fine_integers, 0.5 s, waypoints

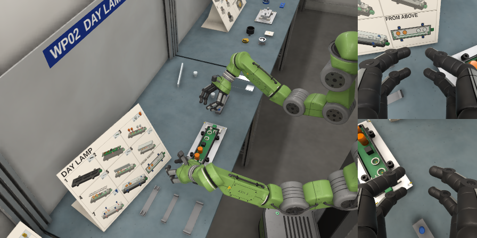R 567 -311 104, 58 45 -68, 61 -79 0, 35, tips 18 -25 146, 18 25 146, -18 25 146, -18 -25 147. L 686 61 117, 54 -54 -64, -71 -71 1, 21, tips 18 19 147, 18 -18 147, -18 -18 146, -18 18 147. Base. Camera 568 762 1172, 9 -67 -74, -100 -8 -5
56670,-31069,10416,-25208,-8642,-11067,3453,1843,-2504,14639,1842,2550,14647,-1842,2549,14605,-1842,-2544,14655,68569,6115,11674,23880,-9840,11121,2061,1842,1856,14658,1842,-1804,14674,-1842,-1813,14647,-1842,1837,14655,0,0,0

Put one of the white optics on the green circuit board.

54609,-46122,7839,-26598,-6011,-11611,3468,1843,-2454,14660,1842,2562,14643,-1842,2631,14647,-1842,-2597,14678,68583,6069,11670,23884,-9837,11117,2107,1842,1891,14645,1842,-1832,14683,-1842,-1891,14683,-1842,1891,14619,10,4,3
